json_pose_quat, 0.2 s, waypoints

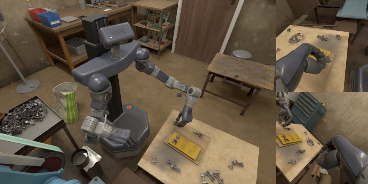R 387 -301 712, 41 21 -88, 79 40 47, 10, tips 15 29 124, 15 65 126, 7 44 74, -10 40 66, -21 40 59. L 489 55 579, -40 -22 -89, -64 76 10, 4, tips 16 -43 123, 24 -63 127, 5 -62 127, -10 -40 59, -21 -37 54. Base. Camera 659 -587 1424, -46 58 -67, 80 61 -2
{"right": {"position": [0.387, -0.301, 0.712], "rotation": [0.124, 0.509, 0.827, 0.206], "gripper": 0.010, "thumb": [0.015, 0.029, 0.124], "index": [0.015, 0.065, 0.126], "middle": [0.007, 0.044, 0.074], "ring": [-0.010, 0.040, 0.066], "little": [-0.021, 0.040, 0.059]}, "left": {"position": [0.489, 0.055, 0.579], "rotation": [0.236, 0.345, -0.908, 0.034], "gripper": 0.004, "thumb": [0.016, -0.043, 0.123], "index": [0.024, -0.063, 0.127], "middle": [0.005, -0.062, 0.127], "ring": [-0.010, -0.040, 0.059], "little": [-0.021, -0.037, 0.054]}, "base": [0.000, 0.000, 0.000]}

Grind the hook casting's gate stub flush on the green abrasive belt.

{"right": {"rotation": [0.123, 0.511, 0.825, 0.209], "middle": [0.007, 0.044, 0.073], "ring": [-0.010, 0.041, 0.065]}, "left": {"position": [0.497, 0.072, 0.562], "rotation": [0.162, 0.220, -0.961, 0.045], "gripper": 0.000, "thumb": [0.018, -0.061, 0.113], "index": [0.023, -0.056, 0.125], "middle": [0.005, -0.051, 0.123], "ring": [-0.010, -0.041, 0.059], "little": [-0.020, -0.038, 0.055]}, "base": [0.000, 0.000, 0.001]}
